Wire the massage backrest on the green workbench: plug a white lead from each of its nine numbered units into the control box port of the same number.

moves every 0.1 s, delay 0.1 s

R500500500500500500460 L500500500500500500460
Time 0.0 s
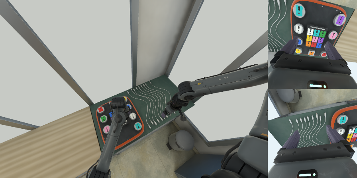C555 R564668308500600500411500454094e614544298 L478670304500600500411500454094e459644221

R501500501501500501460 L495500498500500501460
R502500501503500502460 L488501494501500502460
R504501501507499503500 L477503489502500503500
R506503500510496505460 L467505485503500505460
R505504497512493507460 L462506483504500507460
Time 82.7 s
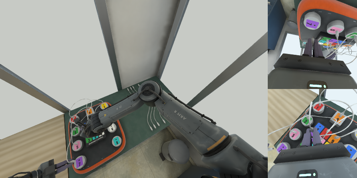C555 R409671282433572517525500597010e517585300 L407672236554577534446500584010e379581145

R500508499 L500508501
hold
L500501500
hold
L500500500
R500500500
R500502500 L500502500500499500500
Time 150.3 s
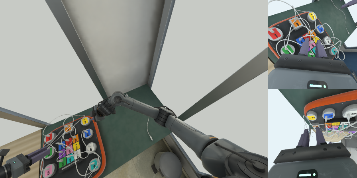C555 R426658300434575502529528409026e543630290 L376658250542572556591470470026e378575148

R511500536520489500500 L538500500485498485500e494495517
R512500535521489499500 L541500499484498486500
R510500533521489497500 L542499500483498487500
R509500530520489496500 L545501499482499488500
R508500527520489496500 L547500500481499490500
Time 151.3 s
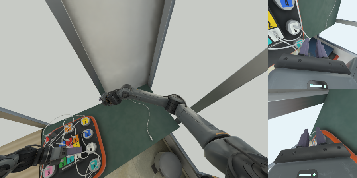C555 R436658333437570533566571475026e557616305 L428658250570570510569429518026e373575177

R506500511520490490500 L556499502478498500500
R506499509519490489500 L558500500478498501500
R506500508519491488500 L559500499479498502500
R506501507519491487500 L561499499479498504500
R505500504518491486500 L561499499479498506500e523508559
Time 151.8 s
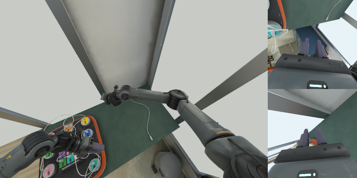C555 R439658338443568546580560510026e557610308 L456658251570570485568442544026e377577198

R504499502517491486500 L560500499480498507500e529508560
R503500500515491486500 L557500500482499508500
R502501498513492486500 L553500499483499509500
R502502498512494487500 L548501498486498509500
R500504498511495489500 L543504498488498508500
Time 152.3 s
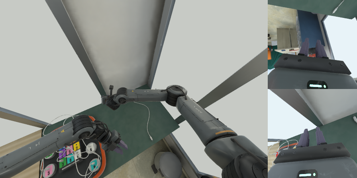C555 R442659339452566558587530538026e553604310 L488658250560570461573472562026e393583229

R499515498509495490500 L537514497490499508500
R498526499507495491500 L533524497492500507500
R498537500505497492500 L527535496493500506500
R497545500504498494500 L521543496495499505500
R497549501503498496500 L514546496497499504500
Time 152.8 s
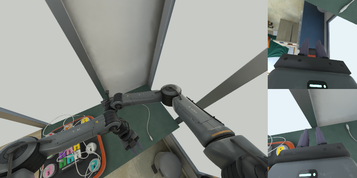C555 R441672339460565565587505549026e543604308 L509671249550569448574496567026e418594246

R498549502502498497500 L509545496498500502500e522520505
R498546502 L504543498499500501500
R498541502 L501539499
R499530501500500500500 L500529499
R500519500 L500518499
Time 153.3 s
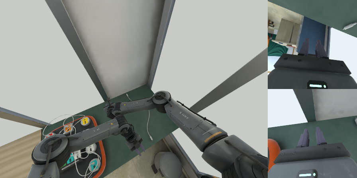C555 R440696340461564566586500551026e535611301 L513693247548569446574500567026e428604248

R500509500 L500508500
hold
L500500501
hold
hold
Le501492504
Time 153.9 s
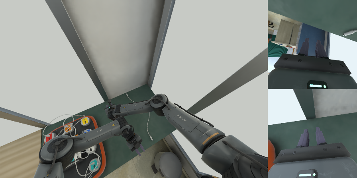C555 R439699340461564566586500551026e535612300 L513697247549569446574500567026e428605247

Le503486507
Le504483508
Le503487506
hold
hold
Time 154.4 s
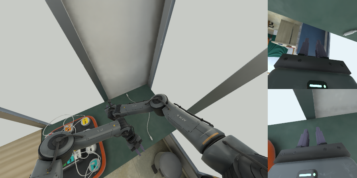C555 R440700340461564566586500551026e535612300 L513697247548569446574500567026e430600250

hold
B500499499
B503492491
B509479477
B514465462
B516456454
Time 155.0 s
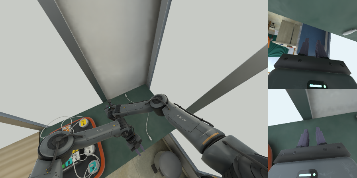C555 R439700339461565565586501551026e535612300 L512697246548569446574500567026e430599251

B516456454
B513466463
B508481478
hold
hold
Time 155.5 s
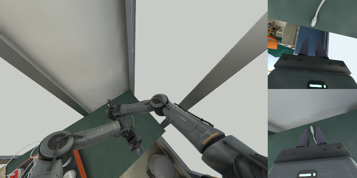C555 R440699340461564566586500551026e534612300 L513697248549569447574500567026e429599250

hold
hold
hold
hold
hold
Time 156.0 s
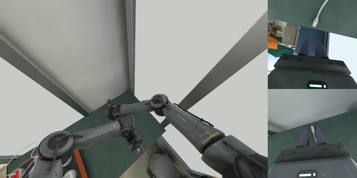C555 R440699340461564566586500551026e535612300 L513697247549569447574500567026e430599250

hold
hold
R498503503500497500500 L497504503
R496507506500494500500 L494508506
R494511509500491500500 L491514509
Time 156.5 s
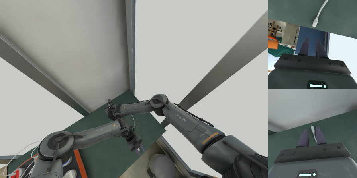C555 R439700341459564564584500554026e534612300 L512698248548569446574500567026e430600251

R493514511500489500500 L490518510
R494515509500489500500 L491520509500499500500
R495515506500492500500 L493520507
R498512503500496500500 L497515503
R499508500 L499510501
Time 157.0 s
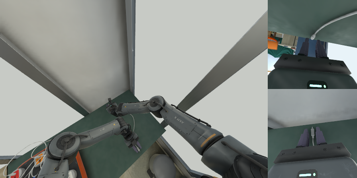C555 R436707345449565557575500566026e531614297 L508707252549569447574500568026e434604250

R500504501 L500505500
hold
hold
R500501501500500500474 L500501500501500501474
hold
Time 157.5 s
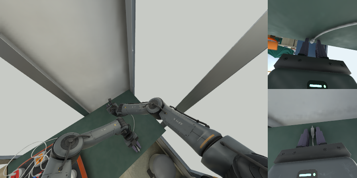C555 R436709345448565556574500567026e530615296 L507709252549569447574500568026e435605250

L500501500500500500500
hold
hold
L500501500
hold
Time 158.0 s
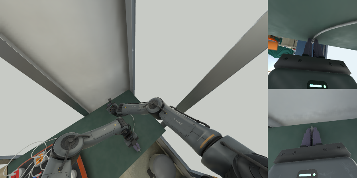C555 R436709345448564556574500567010e531615296 L507709252549569447574500567010e435605250

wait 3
R499489500 L500490500
R498476499 L500477500
R496462499 L500462501
R495457497 L499456501
R495461496 L499460500
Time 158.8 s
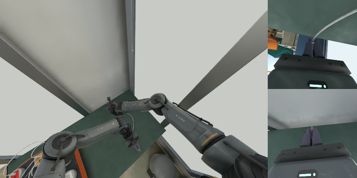C555 R435700345448564557574500567010e534609301 L507700252549570447574500568010e430600250

R496470497 L500470499
R498484499 L501484499
hold
hold
R500500500
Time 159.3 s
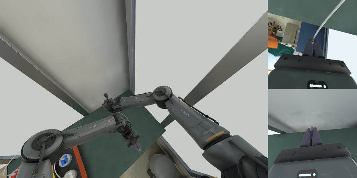C555 R433687343449565556574500567010e537602306 L507687252549569447574500568010e424592251

B500501501
B497507504
B491519511
B485532518
B480543525
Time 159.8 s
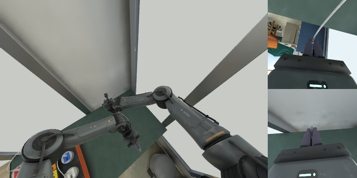C555 R434687344448564556574500568010e539602307 L508687253549569447574500567010e426593252

B477550529
B475553531
B476552530
B478548528
B481539524
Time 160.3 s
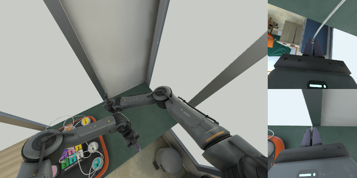C555 R433687343448565556574500567010e540602308 L507687252549569447574500568010e427593254

B486528517
B493516509
hold
hold
hold
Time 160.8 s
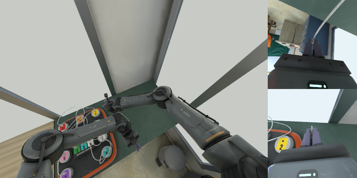C555 R433687343449564557574500567010e537602306 L507687252549569447574500568010e424593250

hold
hold
hold
hold
hold
R500496500 L500496500
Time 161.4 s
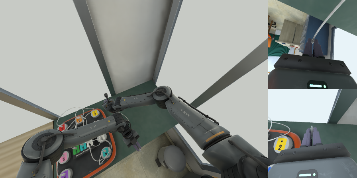C555 R433687343448564556574500567010e537602306 L507687252549569447574500568010e425593251

R500491500 L499491501
R501484499 L498484502
R501478499499501501500 L496477503501500499500
R501473499498502502500 L492472504502500498500
R500470501496503503500 L487470506503501496500
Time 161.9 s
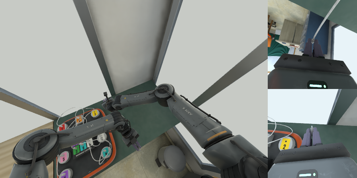C555 R434680343448564556574501567010e539599308 L507680253549570448574499568010e421589250

R498469502494504506500 L480469508505501494500
R497470504491506508500 L475469510508501493500
R495471505489509509500 L469471511510501491500
R494475506487511511500 L465475512512501490500
R492482507484512513500 L460482512516501490500
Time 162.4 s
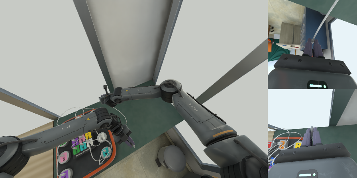C555 R432662345446566553580522555010e545595311 L493662259558570457573479565010e402576239

R491489508482514514500 L457489512519502490500e464485463
R489495508480515514500 L454495511521502490500e465488460
R489499506479517515500 L453499511524502491500e468492456
R489500504478518515500 L454501510526502493500
R490501502477518514500 L455501509526502496500
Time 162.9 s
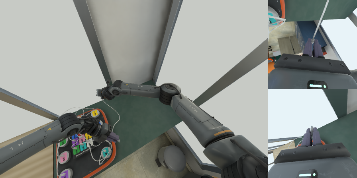C555 R428658349442568545581555521010e544600309 L471658264568570480569447549010e387570221

R490500500477518514500 L457500507526502498500
R490500499477518513500 L459499506526502501500
R490500498476518512500 L460500503526502503500
R490500496476518511500 L462500501526502505500
R491500494476519510500 L463501499525502508500
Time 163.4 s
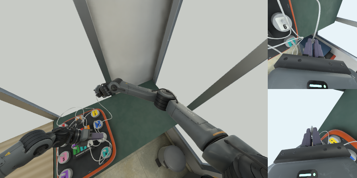C555 R421658348438571533559570461010e537608303 L445658268569571516570430511010e375570191

R492501491477519509500 L464500499524502510500e496506456
R492500488476519508500 L465500499523503513500
R493500483476519507500 L467501499521503515500
R494500480476520507500 L469500502520502516500e501507467
R494500477477519506500 L471500502518502517500e502509470
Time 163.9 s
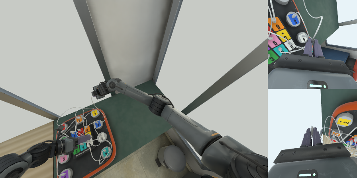C555 R418658343437574524530552420010e532612299 L428658268555572542583447482010e373571173

R495501476478518505500 L475501502516502517500e502505477
R495502476480516504500 L479501503513502517500
R496506477483514503500 L484505504510502515500
R497511478486512502500 L487510505508502514500
R497516479488510502500 L491515507506501512500
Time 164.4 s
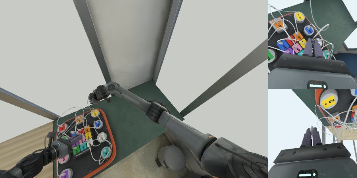C555 R415660328436576515494514401010e529622290 L414660269534572561593484467010e374575162

R497519481491508501500 L494517508504501509500
R498520485493506501500 L496519509503501506500
R499520489496504501500 L498518508502500504500
R500520493498502500500 L500517506501500502500e500510511
R500518495 L500516505e500510508
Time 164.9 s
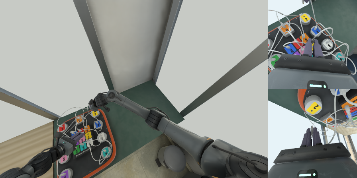C555 R414671320437576512482501402010e529628284 L412669273525572565594499465010e374578169

R500513497 L500512503
R500508499 L500507501
hold
hold
L500500500
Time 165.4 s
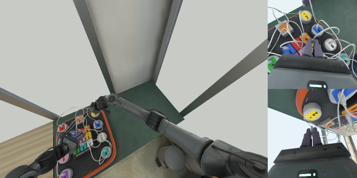C555 R414676319437577512482500402010e530629283 L412674274525572565594500465010e374580170

R500500500
hold
R500502500 L500503500500500501500
R500505500 L500505500
R500509500 L500509500
R500512500 L500511500
R501513500 L501513500
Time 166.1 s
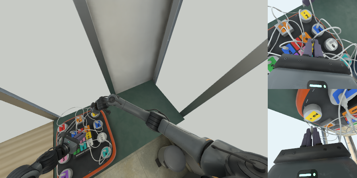C555 R414679319437577512482500402010e529629283 L411677274524572565594500465010e374582172

R501513500 L501513500
R501512500 L500512499
R500510500 L500510499
R500508499 L500508499
R501506499 L501507499
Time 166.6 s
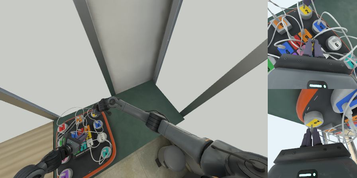C555 R414685319437577512482500402010e529630282 L412683274524572565594500465010e374584174

R502507499 L500507499
R502507499 L500507499
R502506499
R502506499499500499500
L501504498
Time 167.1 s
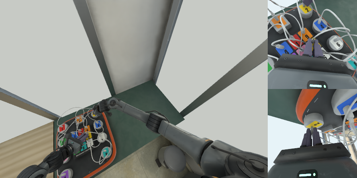C555 R414686319436576512482500402010e530631281 L412685274524571566594500465010e374586175

hold
L501505498
R503509498 L501507498
R504512498 L501510497
R505515497 L501512496
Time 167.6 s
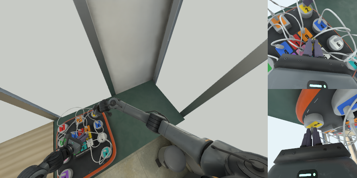C555 R414687319436576512482500402010e530631281 L412686274524571566594500465010e375586175

R506516497 L502512495
R507516497 L501513494498499501500
R508517496 L501515494
hold
hold
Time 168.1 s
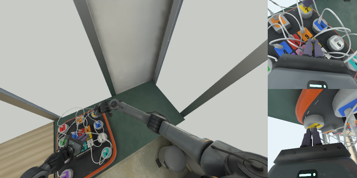C555 R414688319434574512482500402010e532632280 L412686274525569568594501465010e375587174

hold
R505511497 L501510496
R503505499 L500505498
R501502500 L500502499
R500499500 L500499500
hold
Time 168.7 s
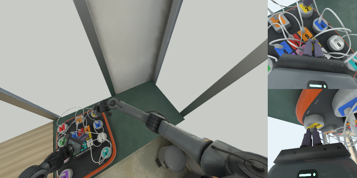C555 R414687319436576511482500402010e530630281 L412686274524571566594500466010e375586175

hold
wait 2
R500500500500500500510 L500500500500500500510
R500500500500500500509 L500500500500500500508
hold
hold
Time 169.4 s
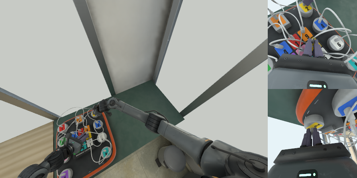C555 R414688319437577511482500402010e529630281 L412686274523572565594501466010e374586175

hold
R501500500 L500500499
R504497499e506501504 L499497496
R508491499 L497491492
R511481498 L495482488e499488482
